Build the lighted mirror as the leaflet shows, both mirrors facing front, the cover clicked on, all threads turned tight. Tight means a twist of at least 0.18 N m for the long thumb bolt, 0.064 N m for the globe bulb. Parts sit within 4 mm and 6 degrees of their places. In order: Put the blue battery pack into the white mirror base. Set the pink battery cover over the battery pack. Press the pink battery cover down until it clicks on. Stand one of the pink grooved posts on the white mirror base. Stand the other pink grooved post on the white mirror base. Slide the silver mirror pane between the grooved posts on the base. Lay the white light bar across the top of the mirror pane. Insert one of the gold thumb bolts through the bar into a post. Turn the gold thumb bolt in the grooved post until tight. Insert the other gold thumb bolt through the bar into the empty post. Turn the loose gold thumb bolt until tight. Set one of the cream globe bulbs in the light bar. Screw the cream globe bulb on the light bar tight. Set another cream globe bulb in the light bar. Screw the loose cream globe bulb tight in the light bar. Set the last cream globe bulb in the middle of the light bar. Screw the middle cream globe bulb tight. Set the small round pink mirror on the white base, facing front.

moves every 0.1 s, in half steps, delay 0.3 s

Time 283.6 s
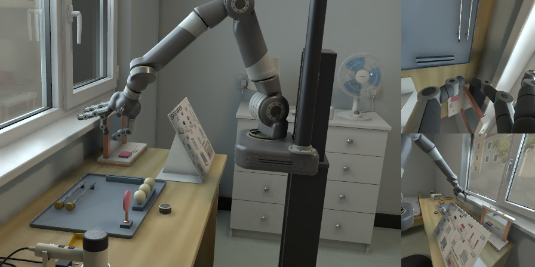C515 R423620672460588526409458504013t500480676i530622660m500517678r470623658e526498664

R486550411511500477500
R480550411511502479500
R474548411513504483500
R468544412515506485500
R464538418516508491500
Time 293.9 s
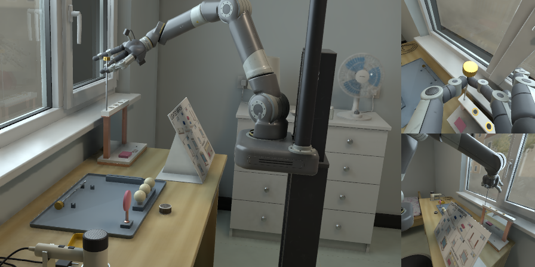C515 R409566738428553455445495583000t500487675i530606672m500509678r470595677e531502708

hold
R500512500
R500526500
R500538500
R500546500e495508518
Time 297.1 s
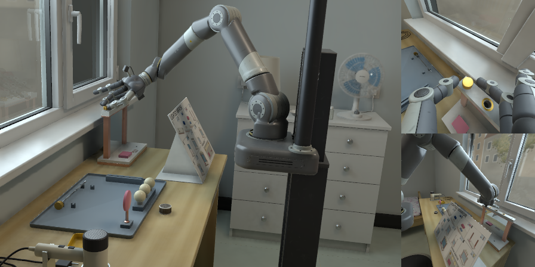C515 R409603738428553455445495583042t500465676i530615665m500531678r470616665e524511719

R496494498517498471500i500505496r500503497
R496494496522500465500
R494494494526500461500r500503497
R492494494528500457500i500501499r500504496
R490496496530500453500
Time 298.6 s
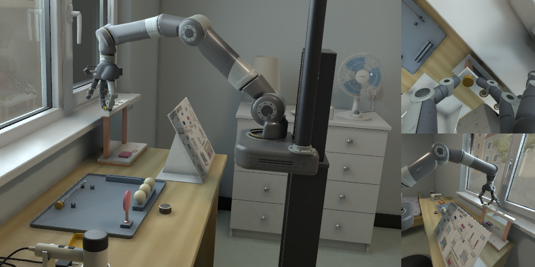C515 R407603737500600500443500582036t500469676i530625657m500529678r470621661e495522694

hold
Rr500503497
R500500500r500503497
Rr500503497
Rr500507494
hold
Rt500502500m500498500
Rt500510500m500489500r500503497
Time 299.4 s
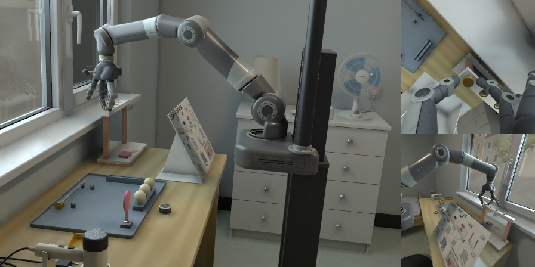C515 R407603737500600500443500582036t500469676i530625657m500529678r470617663e495523694

Rt500502500i500499501m500496499
R500500502t500501500i500500499m500499500
Rt500504500i500500499m500499500
R500500500500502500500i500501499m500501500
R498500500500504500500
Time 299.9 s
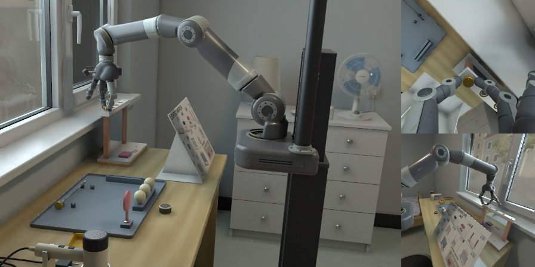C515 R407603737500600500443500582026t500474676i530624657m500523678r470624657e495523694

R498500500500518500500t500501499m500497499
R500500502500538500500t500504498i500496504m500491498r500496503
R500500500500564500500t500508497i500493506m500486496r500493506
R500500500500586500500t500509497i500493506m500487496r500493506
R500500500500594500500t500509497i500492506m500487496r500492506
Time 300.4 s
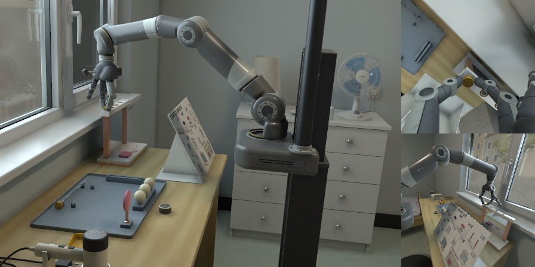C515 R407603737500600500452500588023t500476676i530625656m500523677r470625657e494523693

R500500498500596500500t500509497i500492506r500492506
R500500498500598502500i500492506r500492506
R498500498500598500500i500492505r500492505
R498500498500596500500i500492505r500492505
R498500498500596500500i500492505r500492505
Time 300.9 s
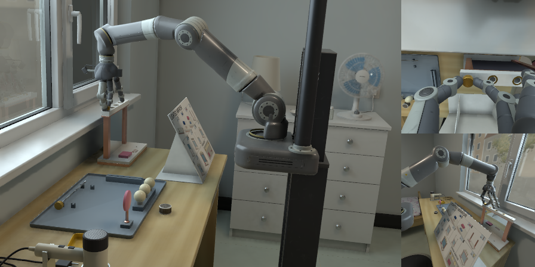C515 R407604737500600500534500594020t500477675i530614666m500521677r470613666e492524688

R500500498500598500500i500492505r500492505
R498500498500598500500i500492504r500493504
R498500498500596500500
R498500498500596500500
R498500498500596500500i500496501m500486495r500498500
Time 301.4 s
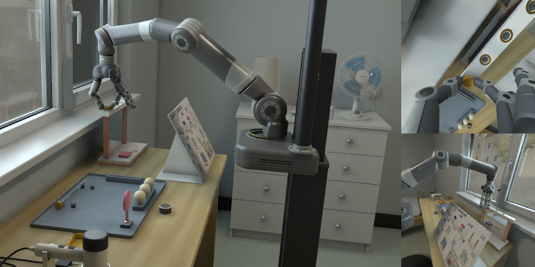C515 R407604737500600500596500528020t500477675i530602673m500521677r470601674e489527682

R498500498500598500500
R498500498500596500500i500498501r500498501
R498500498500596500500
R496500498502580500500e481530473
R496500498502558500500e477538471
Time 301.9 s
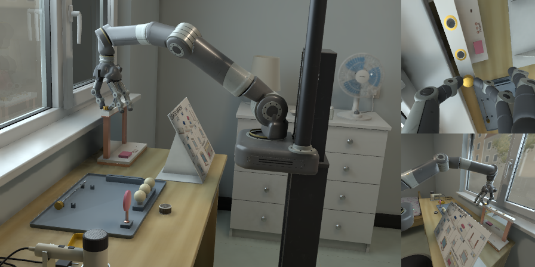C515 R407604737500600500579500439020t500477675i530594676m500521677r470597675e485532677

R496500498500532500500
R498500500500512502500
hold
R498498498500498500500
hold
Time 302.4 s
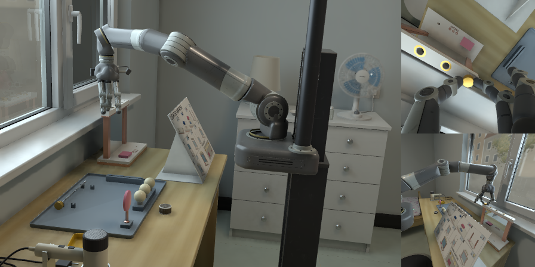C515 R407604737500600500534500406020t500477675i530595676m500521677r470596676e482538672

hold
R500500500500500500500
hold
hold
hold
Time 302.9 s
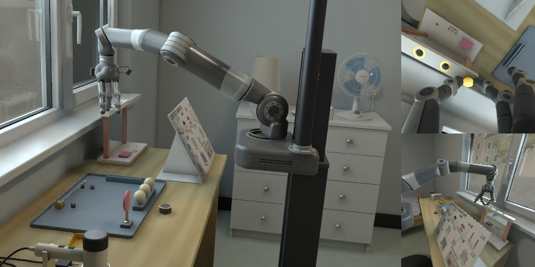C515 R407604737500600500533500406020t500477675i530595676m500521677r470596676e482538672

R500500500500500500500
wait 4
R498500500500498500500t500504499m500492498
R496498500500496500500t500501500m500499500e498508496
R496500500500496500500t500499500m500501500e494512496
R496500498500494500500t500497500m500502500e496510494
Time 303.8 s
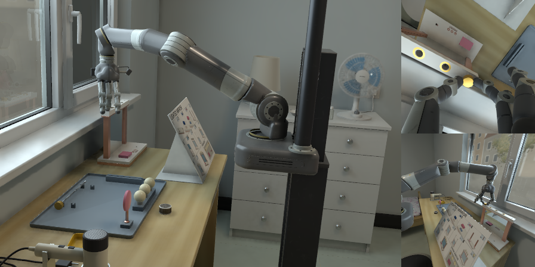C515 R407604737500600500533500406020t500477675i530595676m500521677r470596676e482538672

R498500498500476500500t500496500m500503500e500500498
R500500500500454500500t500495500i500507497m500505500r500507497
R502500502500430500500t500495500i500517491r500517490
R502500502500408500500i500520488r500521487
R500498500500400500500i500519487m500502500r500518487
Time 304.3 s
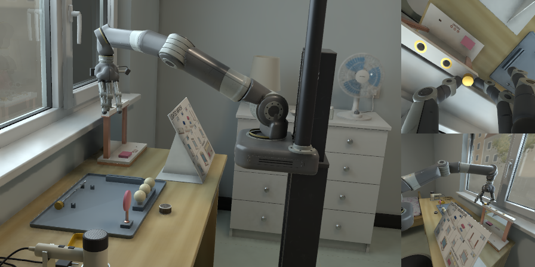C515 R407604737500600500551500414028t500473676i530596676m500525678r470597676e481539672

R500498500500400500500i500514489r500512491
R500500500500398502500i500509493
R500500502500398502500i500505496r500505496
R500498500500400500500i500503498r500504496
R500498500500400500500r500503497
